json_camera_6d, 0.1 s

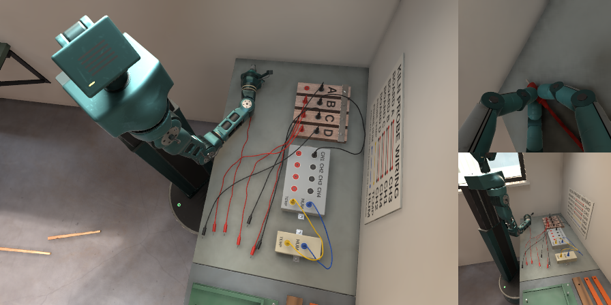R 115 -359 1431, 20 -51 84, 2 86 52, 4, tips 0 -5 151, 12 7 151, -12 7 151. Base. Camera 1247, -14 -33 -93
{"arm": {"position": [0.115, -0.359, 1.431], "rotation": [0.981, 0.085, -0.177, 0.019, 0.856, 0.516], "gripper": 0.004, "thumb": [0.000, -0.005, 0.151], "index": [0.012, 0.007, 0.151], "middle": [-0.012, 0.007, 0.151]}, "base": [0.000, 0.000, 0.000]}

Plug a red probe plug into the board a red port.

{"arm": {"position": [0.115, -0.359, 1.432], "rotation": [0.981, 0.084, -0.177, 0.019, 0.857, 0.515], "gripper": 0.037, "thumb": [0.000, 0.023, 0.130], "index": [-0.025, -0.015, 0.116], "middle": [0.026, -0.014, 0.116]}, "base": [0.000, 0.000, 0.000]}
